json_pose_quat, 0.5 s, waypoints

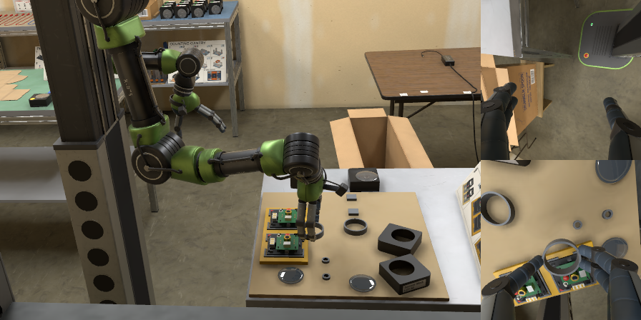R 481 -256 1006, 1 0 -100, -24 -97 -1, 51, tips 0 -34 145, 12 34 147, -12 34 147. L 136 220 1031, 34 0 -94, -94 0 -34, 126, tips 0 75 145, 12 -74 147, -12 -74 147. Base. Camera 489 -1397 1762, -13 88 -45, 99 11 -6
{"right": {"position": [0.481, -0.256, 1.006], "rotation": [0.002, -0.993, 0.120, -0.003], "gripper": 0.051, "thumb": [0.000, -0.034, 0.145], "index": [0.012, 0.034, 0.147], "middle": [-0.012, 0.034, 0.147]}, "left": {"position": [0.136, 0.220, 1.031], "rotation": [0.120, -0.696, 0.697, -0.122], "gripper": 0.126, "thumb": [0.000, 0.075, 0.145], "index": [0.012, -0.074, 0.147], "middle": [-0.012, -0.074, 0.147]}, "base": [0.000, 0.000, 0.000]}

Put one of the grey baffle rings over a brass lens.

{"right": {"position": [0.424, -0.264, 1.004], "rotation": [0.001, -1.000, 0.001, 0.000], "gripper": 0.036, "thumb": [0.000, -0.025, 0.143], "index": [0.012, 0.027, 0.146], "middle": [-0.012, 0.026, 0.146]}, "left": {"rotation": [0.120, -0.696, 0.697, -0.123]}}
